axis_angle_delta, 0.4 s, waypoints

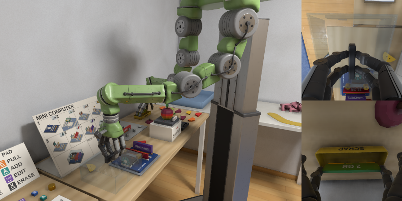R 199 -617 37, 15 -18 -97, 76 65 0, 126, tips 19 -96 133, 18 96 134, -18 70 147, -18 -73 146. L 589 148 148, 0 0 -100, 66 -75 0, 8, tips 18 12 146, 18 -12 146, -18 -12 146, -18 13 146. Base. Camera 728 961 616, -33 -90 -28, -94 34 1

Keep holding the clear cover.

right position: 0.0 0.1 -0.1; rotation: -0.99 -0.08 -0.11 0.4; thumb: 0.0 0.0 0.0; index: 0.0 0.3 -0.2; middle: 0.0 -5.5 0.1; ring: 0.0 5.3 0.2
left position: 0.0 0.1 0.1; rotation: -0.98 -0.21 0.00 0.1; gripper: 0.0; thumb: 0.0 -1.7 -0.8; index: 0.0 2.4 -1.2; middle: 0.0 2.4 -1.2; ring: 0.0 -2.0 -0.9
base: 0.0 0.0 0.0
